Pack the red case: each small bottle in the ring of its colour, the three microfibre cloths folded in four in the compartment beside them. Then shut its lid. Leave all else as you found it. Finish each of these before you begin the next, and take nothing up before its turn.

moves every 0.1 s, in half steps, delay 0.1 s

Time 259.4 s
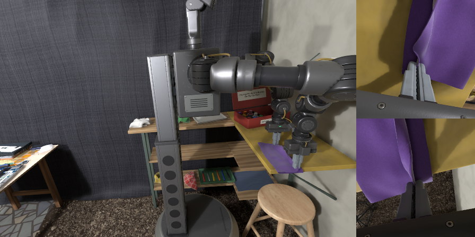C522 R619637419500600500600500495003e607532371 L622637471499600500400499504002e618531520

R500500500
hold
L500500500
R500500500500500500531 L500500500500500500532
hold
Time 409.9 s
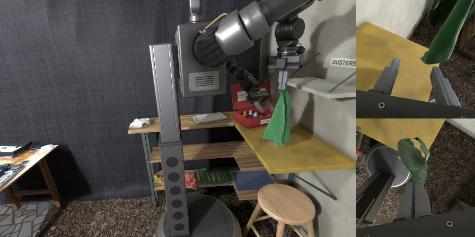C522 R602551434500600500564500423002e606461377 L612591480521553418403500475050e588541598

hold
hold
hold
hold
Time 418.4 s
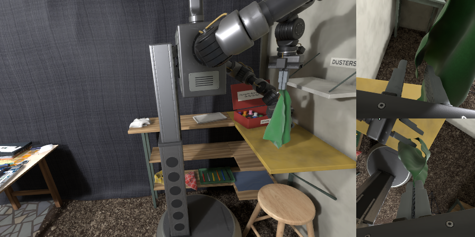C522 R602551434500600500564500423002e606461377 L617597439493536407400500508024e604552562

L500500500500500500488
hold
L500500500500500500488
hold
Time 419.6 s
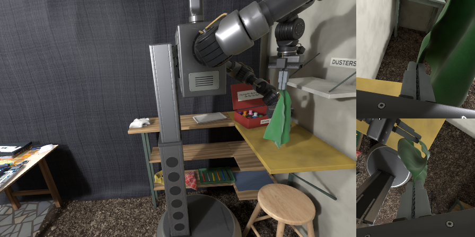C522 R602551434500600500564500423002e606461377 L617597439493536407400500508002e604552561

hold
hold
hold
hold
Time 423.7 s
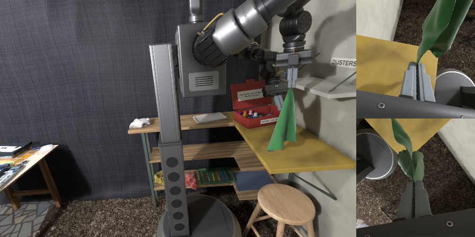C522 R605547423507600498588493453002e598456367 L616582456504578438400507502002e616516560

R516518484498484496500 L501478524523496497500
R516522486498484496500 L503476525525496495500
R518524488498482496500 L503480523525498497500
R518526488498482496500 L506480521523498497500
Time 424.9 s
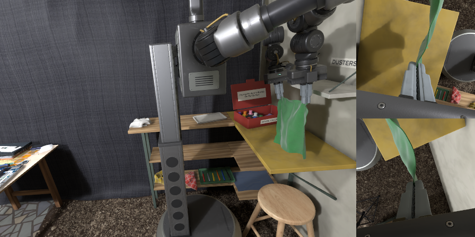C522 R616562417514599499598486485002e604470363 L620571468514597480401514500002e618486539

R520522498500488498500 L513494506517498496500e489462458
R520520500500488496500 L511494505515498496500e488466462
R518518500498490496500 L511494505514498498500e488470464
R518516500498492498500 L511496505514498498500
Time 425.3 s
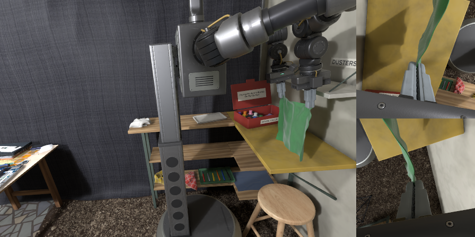C522 R621567417516599500599484494002e605475362 L623570469516598492401516501002e616479531

R516514502498492500500 L511498505510498497500
R510508501 L508500503506498499500
R504502500500498498500
hold
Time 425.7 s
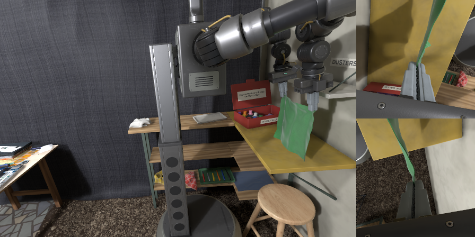C522 R624570417517599499599483499002e607477363 L625570470517598500402517501002e615477525

hold
hold
hold
hold
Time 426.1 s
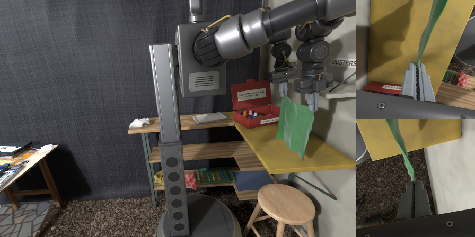C522 R624570417518598500598482499002e606477362 L625570470517598500402517501002e615477525

hold
hold
hold
hold
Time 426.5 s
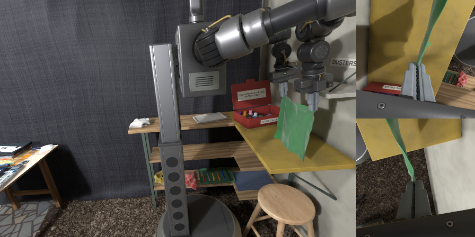C522 R624570417518598500598482499002e606477362 L625570470517598500402517501002e615477525

hold
hold
hold
hold
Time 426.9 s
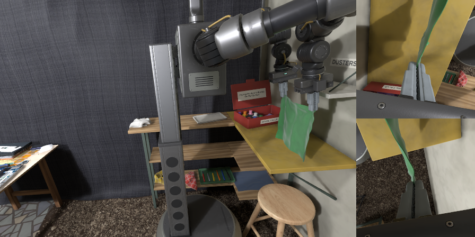C522 R624570417518598500598482499002e606477362 L625570470517598500402517501002e615477525

hold
hold
hold
hold
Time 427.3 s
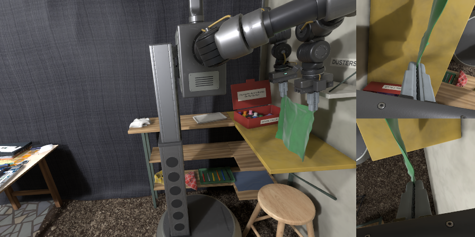C522 R624570417518598500598482499002e606477362 L625570470517598500402517501002e615477525

hold
hold
hold
R490502501500500502500 L490500501
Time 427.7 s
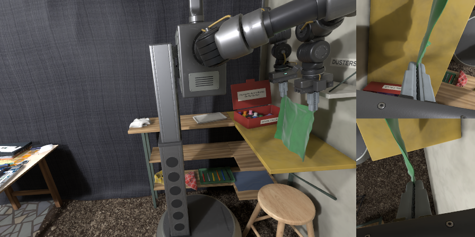C522 R624570417518598500598482499002e606477362 L625570470517598500402517501002e615477525

R478504501500500504500e500494500 L478504499500500502500
R462506501502498504500e498494502 L462506499500500504500
R452506500501498506500 L452508498501500506500
R446508499499500506500 L446508498501500506500e496492485
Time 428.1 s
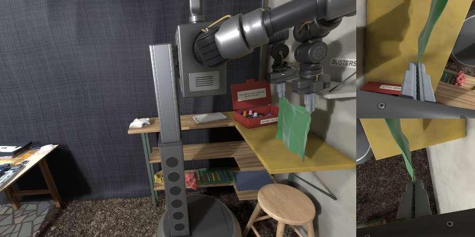C522 R620571417516599500599484499002e606477363 L621570470516599499401516501002e615477525

R448508500499500508500 L446510498501500506500e490480481
R447510502499500508500 L448508498499500506500e492484483
R449510502501500506500 L450508498499500508500e497498490
R459508503502500504500e503486512 L460506499
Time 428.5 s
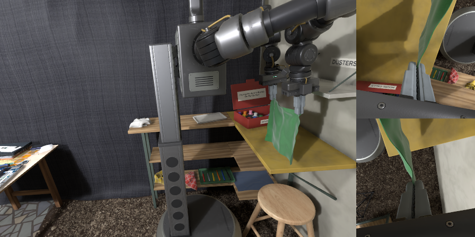C522 R609572417511599500599489499002e607477363 L610572469512599500401512501002e613475522

R469506502500500504500e500468520 L470506500500500504500
R471508511499496508500e499426558 L476504499500500504500
R471508509e486376603 L476504499
R486498498500502502500e473372608 L476506501500500504500
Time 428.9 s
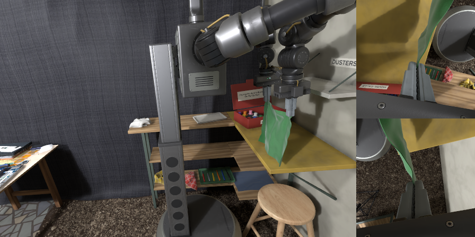C522 R602574418507600500600493500002e607470369 L603574469508600500400508501002e613476520

R499494494e476422562 L471510503501500506500
Re490474515 L476508499501500506500
L487506494
hold
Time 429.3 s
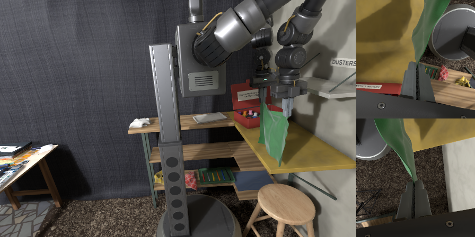C522 R600574418507600499600493499002e604453384 L598575469505600500400505501002e614477519

hold
hold
hold
hold
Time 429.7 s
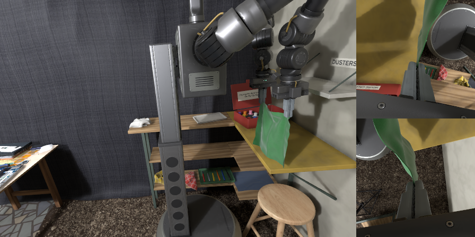C522 R600574417507600500600493499002e604453384 L598575468505600500400505501002e614478519

hold
hold
hold
hold
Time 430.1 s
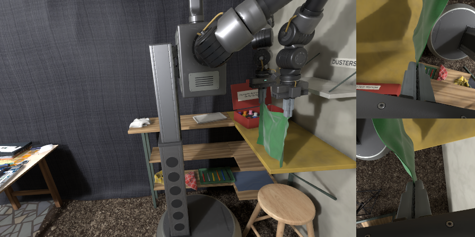C522 R600574417507600500600493499002e604453384 L598575468505600500400505501002e614478519

hold
R500498500
hold
hold
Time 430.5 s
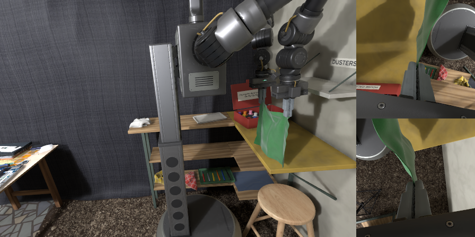C522 R600574417507600500600493499002e604453384 L597575469505600500400505501002e614478519

hold
hold
hold
hold
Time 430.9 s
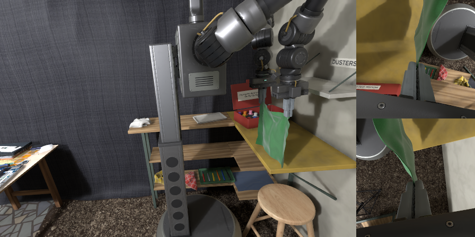C522 R600574417507600500600493499002e604453384 L598575469505600500400505501002e614478519

hold
hold
hold
hold
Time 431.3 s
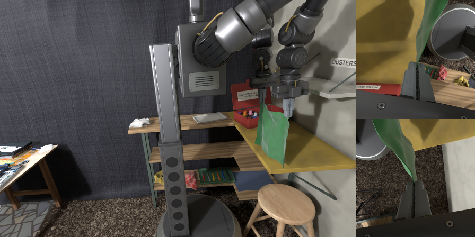C522 R600574417507600500600493499002e604453384 L598575469505600500400505501002e614478519

hold
hold
hold
hold
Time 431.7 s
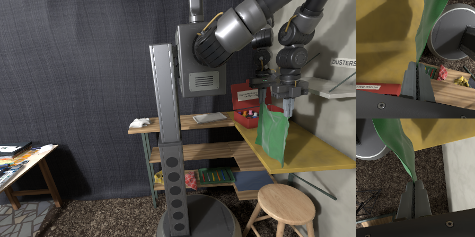C522 R600574417507600500600493499002e604453384 L598575469505600500400505501002e614478519

hold
hold
hold
hold
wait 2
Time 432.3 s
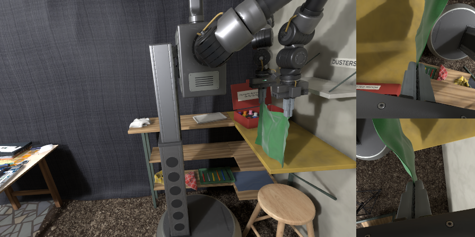C522 R600574417507600500600493499002e604453384 L598575469505600500400505501002e614478519

hold
hold
R498504500500500502500 L502504500500500502500
R496510500500500504500e510520487 L506508501
R496518500501500506500e515532480 L510514501500500504500
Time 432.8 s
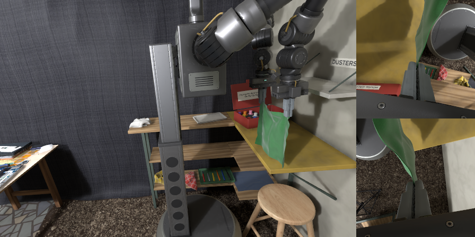C522 R600574417506600500600494499002e604453384 L598576469504600500400504501002e614478519

R498522500501500508500e515536478 L512516501499500506500
R502522500501500508500e512534481 L516518500499500506500
R508520499499500506500e512534481 L520516502500500504500
R518516500e511534477 L524514501
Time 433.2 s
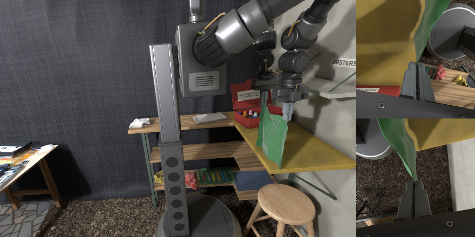C522 R600578417501600500600499499002e607460380 L600579469501600500400501501002e615481521

R526514501e509538473 L528512499
R530512502e508538471 L530512500
R532514500e507540473 L530512500
R530514500e507540475 L530514500
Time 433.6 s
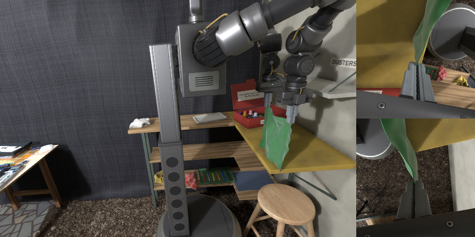C522 R605581417500600500600500499002e608467375 L606582469500600500400500501002e616483522

R530514500e507540477 L530514500
R530514500e507540479 L528514499
R528516499500500498500e506544483 L528516501500500498500
R528520499500500496500e506546485 L528520499500500496500
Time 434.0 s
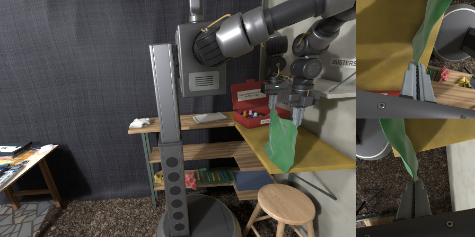C522 R611584417500600500600500499002e610476370 L612585469500600500400500501002e616486522

R528524501501500494500e506548485 L528524499499500494500
R528526499501500492500e505548489 L528526499499500492500
R526526499499500492500e507538495 L526526499499500492500
R522522501499500494500 L522520501501500494500
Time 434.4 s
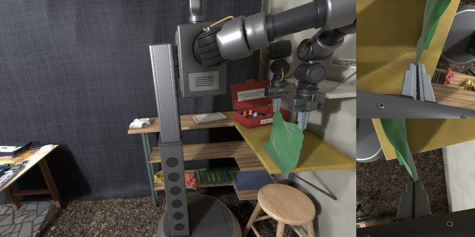C522 R617589417503600500600497499002e611485367 L618589469503600500400503501002e617489522

R516516502501500494500 L516516502500500496500
R508508501
L502502500
hold
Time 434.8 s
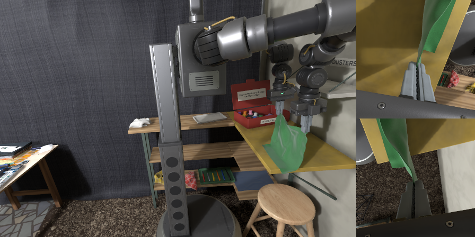C522 R620593417507600500600493499002e612489366 L621593469506600500400506501002e617491521

hold
hold
hold
hold
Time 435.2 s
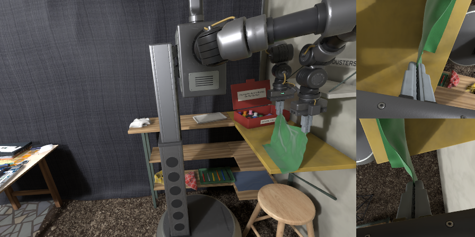C522 R620593417507600500600493499002e612489366 L621593469507600500400507501002e617491521

hold
hold
R500500500 L500500500
R504508500 L504508500500500498500
R508516501498500498500 L508516499500500496500
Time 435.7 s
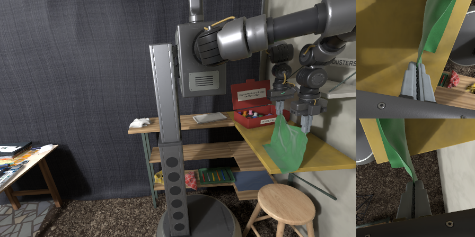C522 R621593417507600500600493499002e612489366 L621593469507600500400507501002e617491521

R512526499498500496500 L512526499499500494500
R516534500499498494500 L514534500499498494500
R518538500501500492500 L516538500499498494500
R516538502501500492500 L518538500501500494500
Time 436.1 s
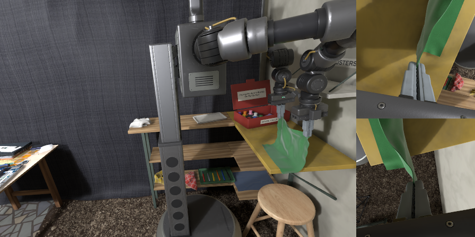C522 R623599417510599500599490499002e613493367 L624599469510599500401510501002e618495520

R514538500501500494500e502540498 L514538502501500494500
R510536499500500496500e501546494 L510536499
R508536501e501544494 L506536499
R506534501 L508534499
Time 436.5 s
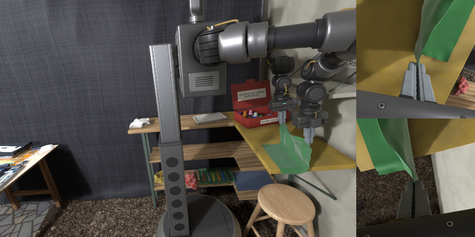C522 R626606417514599500599486499002e613501367 L627606469513599500401513501002e618501518

R504530500 L504530500e501542506
R504520500 L504522502
R502510500
hold
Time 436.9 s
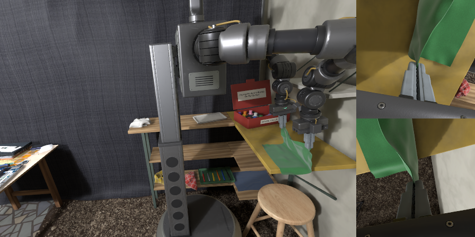C522 R627612417514599500599486499002e614507367 L628612469513599500401513500002e618508519

R498500500
hold
hold
hold
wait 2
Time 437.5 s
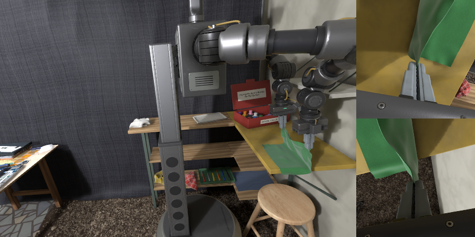C522 R627612417514599500599486499002e614507367 L628612469513599500401513501002e618508519

R494504499500500498500 L494504501500502498500
R486510500500500496500 L486510502499502494500
R474516501499502494500 L477518505499502492500
R468520500499502492500 L473522507499502492500
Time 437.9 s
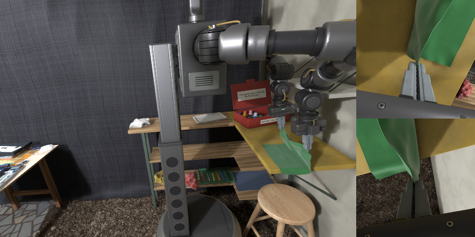C522 R625613417516599500599484499002e613508367 L626613469516599499401516501002e618509519

R466524502499502490500 L471524509499504492500
R466526500499504490500 L469526508499504490500
R468526500499504490500e496542502 L471528507501502490500e497534496
R470526500501502492500e489552495 L473528507501502492500e494544503
